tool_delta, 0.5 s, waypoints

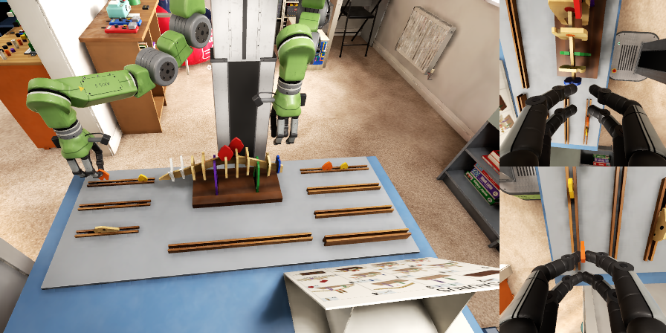R -448 603 520, 0 100 -1, 10 -1 -99, 0, tips 18 -7 146, 18 8 146, -18 4 145, -18 -5 145. L 109 497 576, -1 100 -6, -14 6 99, 17, tips 18 17 146, 18 -16 147, -18 -17 147, -18 16 147. Base. Camera 698, 3 74 68, 100 -4 0

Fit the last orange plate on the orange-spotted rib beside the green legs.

R654541418495500499500t500526484i500463475m500466475r500534475 L330516582495498503501t500500500i500500500m500500500r500500500 B500500500
